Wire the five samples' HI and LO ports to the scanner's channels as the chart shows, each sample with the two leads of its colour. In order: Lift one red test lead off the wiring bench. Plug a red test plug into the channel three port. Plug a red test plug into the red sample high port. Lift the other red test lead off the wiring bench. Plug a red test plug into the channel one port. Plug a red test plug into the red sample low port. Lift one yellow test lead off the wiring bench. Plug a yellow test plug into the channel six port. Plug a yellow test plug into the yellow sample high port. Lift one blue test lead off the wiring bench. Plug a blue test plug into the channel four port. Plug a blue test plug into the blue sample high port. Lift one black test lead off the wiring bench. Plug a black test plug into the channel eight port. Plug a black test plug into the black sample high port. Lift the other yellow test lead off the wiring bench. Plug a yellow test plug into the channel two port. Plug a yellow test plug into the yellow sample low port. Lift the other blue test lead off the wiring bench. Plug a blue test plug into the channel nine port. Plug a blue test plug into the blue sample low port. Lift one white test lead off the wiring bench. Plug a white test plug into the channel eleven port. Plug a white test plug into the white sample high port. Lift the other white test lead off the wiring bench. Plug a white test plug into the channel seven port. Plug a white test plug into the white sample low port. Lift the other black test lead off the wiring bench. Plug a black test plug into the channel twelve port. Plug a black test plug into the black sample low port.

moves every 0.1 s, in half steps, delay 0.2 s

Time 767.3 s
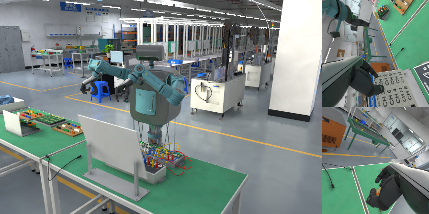C517 R373612672500600500400500506010t518529606i517565608m506543574e370570737 L434609630495582443600500491015t515474625i515433626m506457574e518604634

R500554498e491544495 L500554498e493558493
R498558500e491546495 L500558500e495560493
R498548500e491542495 L498548500e493550493
R500540500e493536495 L498542500e493544493
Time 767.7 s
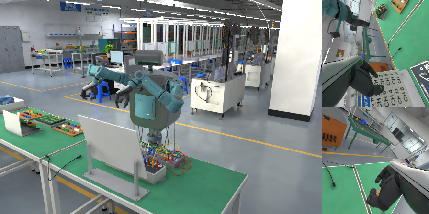C517 R373621672500600500400500506010t518529606i517565608m506543574e368580736 L434619629495582443600500491015t515474625i515433626m506457574e517615633

R500538500e493534495 L500538500e493542491
R500542500502500498500e493536495 L502540500e491546491
R500544500e493538495 L500542498502500498500e491548491
R500540500e493536495 L498540500e491544491
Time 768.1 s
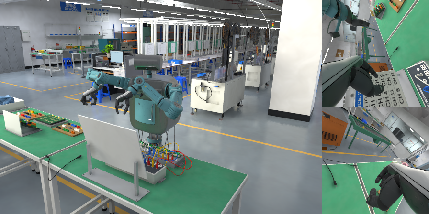C517 R372632672500600500400500506010t518529606i517565608m506543574e366588735 L434629630495582443600500491015t515474625i515433626m506457574e516625631

R500540500e493534495 L500540500500500500500e491544491
R500540500e491536495 L500540500e491546489
R500542500e491538495 L500544500e491548489
R500542500e491536495 L500544500e491546489
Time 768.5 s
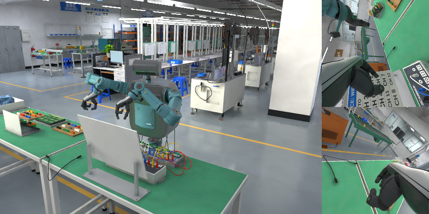C517 R373641672500600501400500506010t518529606i517565608m506543574e364596734 L434638629495582443600500491015t515474625i515433626m506457574e514635629

R500540502e491536495 L500540502e489546489
R500540502e491536495 L502538500e487546488
R500538500e491534495 L500538500e487544488
R502532500e493530495 L500532502e485538488
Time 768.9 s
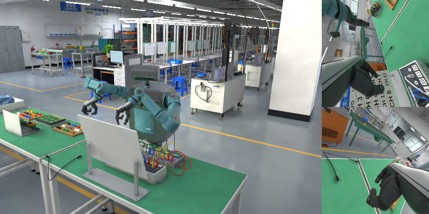C517 R373648672500600501400500506010t518529606i517565608m506543574e362604733 L434646629495582443600500491015t515474625i515433626m506457574e512645627

R502520502500500502500e494522497 L502520502e485528488
R502506502 L502508502498500500500
L502500502
hold
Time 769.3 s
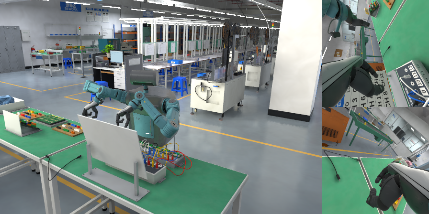C517 R373655672500600501400500506010t518529606i517565608m506543574e360610732 L434653630495582443600500491015t515474625i515433626m506457574e509653624

L500502500
hold
hold
R492524485498496500500e500498502 L481498494
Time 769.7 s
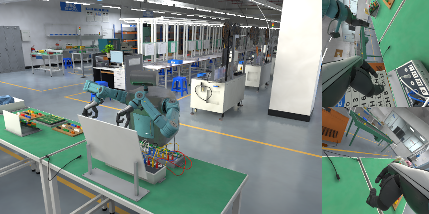C517 R373655672499600501400499506010t518529606i517565608m506543574e360610732 L434652630495582443600500491015t515474625i515433626m506457574e509653624

R480550469498492500500e504496497 L460494485
R469572456500490498500e502514486 L442492477
R466582449500492498500e499536472 L437492474
R466588446498494500500e500548468 L435490474500500502500
